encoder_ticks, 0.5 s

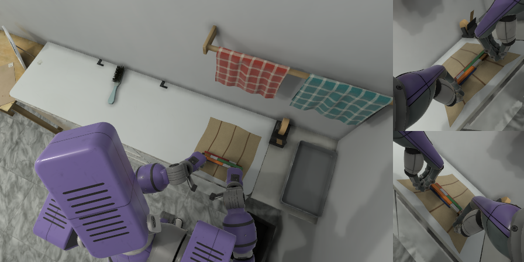R joints 4 30 -15 129 14 -68 17, 353 -167 830, 0 0 -100, 97 25 0, 0, tips 14 44 124, 22 52 126, 3 50 125, -12 51 122. L joints 30 19 -56 119 -5 -81 45, 358 -15 829, 1 0 -100, -96 27 -1, 0, tips 14 -44 123, 22 -52 126, 3 -50 125, -13 -51 122. Torso joints 485. Base. Camera 144 -190 1965, 30 21 -93, 39 -92 -8
2097,2385,1874,3514,2203,1271,2237,0,14,44,124,22,52,126,3,50,125,-12,51,122,2392,2268,1413,3398,1987,1125,2555,0,14,-44,123,22,-52,126,3,-50,125,-13,-51,122,485,0,0,2048

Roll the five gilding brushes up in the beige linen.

2101,2410,1872,3510,2242,1289,2210,0,14,38,124,23,57,127,4,57,126,-13,58,123,2403,2287,1411,3404,2024,1148,2524,0,14,-38,124,22,-57,126,2,-57,126,-14,-58,123,485,0,0,2048
